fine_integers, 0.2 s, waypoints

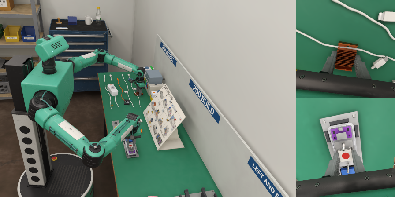R 574 -140 30, 0 0 -100, -97 -24 0, 29. L 601 536 14, -1 0 -100, -44 90 1, 41. Base. Camera 587 -1340 1167, 5 84 -54, 100 1 10
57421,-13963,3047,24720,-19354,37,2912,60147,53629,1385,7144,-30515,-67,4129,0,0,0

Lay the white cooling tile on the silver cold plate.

57391,-13984,3025,24693,-19373,-15,4312,60154,53576,1371,7147,-30547,-102,3440,-32,-36,-12
